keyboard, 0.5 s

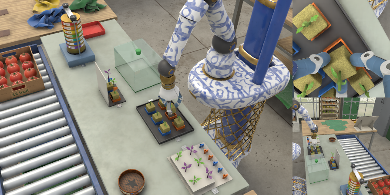R 118 1034 996, 13 99 7, 76 -6 -65, 34, tips 0 -26 146, 20 11 146, -22 13 146. Base. Camera 1105, 0 70 72, 100 0 0

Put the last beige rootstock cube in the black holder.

> f13 q4 x15 thumb 0 -2 1 index 3 1 1 middle -3 1 0
